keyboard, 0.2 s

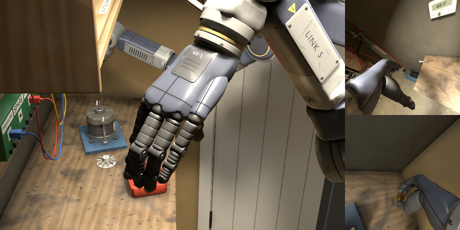R -285 707 1494, 0 100 0, -74 0 67, 16, tips 15 30 124, 24 61 125, 7 61 125, -10 40 59, -21 40 54. L -7 325 497, -7 100 6, 66 1 75, 96, tips 15 12 123, 21 -106 124, 4 -106 125, -13 -107 122, -28 -104 102. Base. Camera 1678, 0 48 88, 100 0 0

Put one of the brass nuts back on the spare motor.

R> d4 r25 s14 q7 x15 thumb -1 3 -1 index 1 -1 0 middle 0 -1 0 little 0 0 -1
